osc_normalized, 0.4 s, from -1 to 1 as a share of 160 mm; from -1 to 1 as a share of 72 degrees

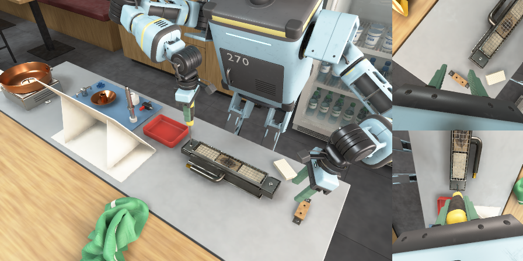R 406 -71 197, -1 1 -100, 96 30 0, 29. L 458 345 153, 16 -34 -93, -90 -44 1, 51. Base. Camera 1006 387 802, -60 -43 -67, -57 82 -1

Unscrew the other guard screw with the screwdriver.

[0.003, -0.007, -0.016, 0.004, -0.006, 0.592, 0.99, 0.000, 0.000, 0.000, 0.000, 0.000, 0.000, 0.08, 0.000, 0.000, 0.000]
